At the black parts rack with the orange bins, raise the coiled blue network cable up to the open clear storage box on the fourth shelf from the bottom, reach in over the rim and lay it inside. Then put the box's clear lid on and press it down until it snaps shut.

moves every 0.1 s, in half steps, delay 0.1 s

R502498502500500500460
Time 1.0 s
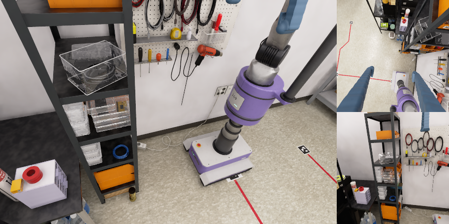C546 R567539378500600499466500594190e630489447

R497512507500500502460
R487532515499500504460
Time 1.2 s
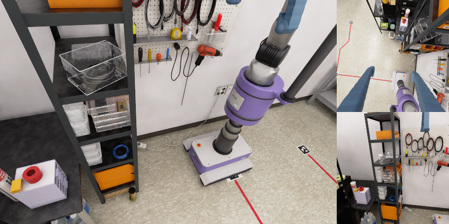C546 R567540378500600500466500594174e630489447

R478554523497498507460
R471570530496498511460
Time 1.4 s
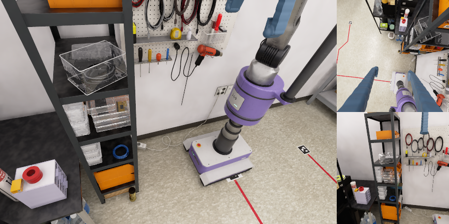C546 R565544380498600499466500594143e633487450

R468582533496498513460
R468586535494498513460
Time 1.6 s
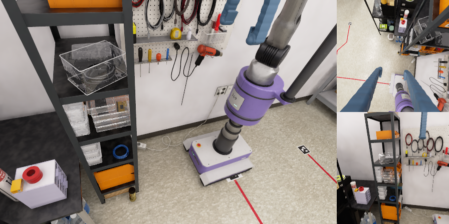C546 R562553383495600499465500594104e637484456

R464590536494498513460
R464592536495496515476
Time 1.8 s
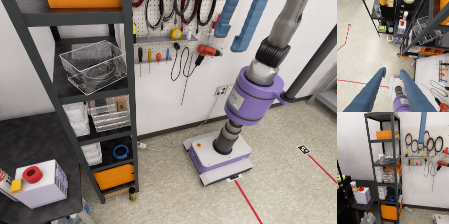C546 R558563387492600497465500594062e641482462

R464592536495496517500
R467592537495498517500
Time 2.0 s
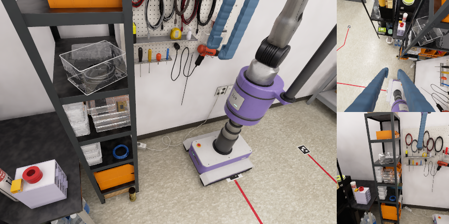C546 R555571390489599496464500593047e645480467

R465592538495498515500
R464592536495498515500
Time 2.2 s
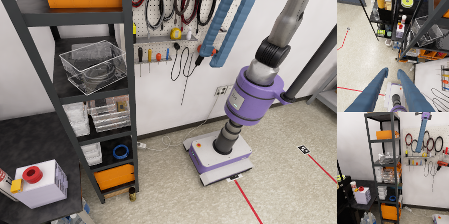C546 R550584395482598494463499593047e649478472

R462592534493498516500
R464592536493498516500
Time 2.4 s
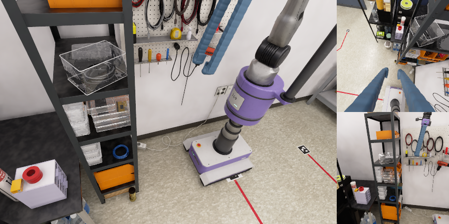C546 R546595398478597491462500593047e652478475

R464592536495496515500
R462592534495498515500
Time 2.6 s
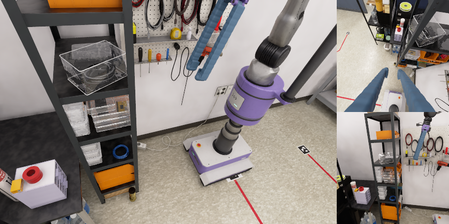C546 R542605402473596489461500592047e653477477

R464592534495498515500
R464592534497498515500
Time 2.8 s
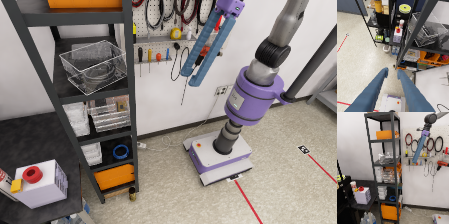C546 R537615406469594486460500592047e653477478

R464594534497498515500
R463594532496498513500
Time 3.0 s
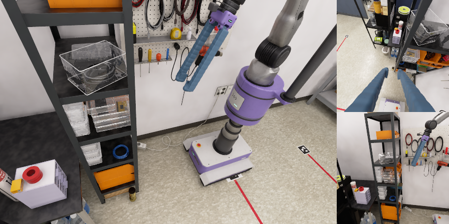C546 R534626409465592485459500591047e651477478

R464594534494498513500
R463594532494496513500
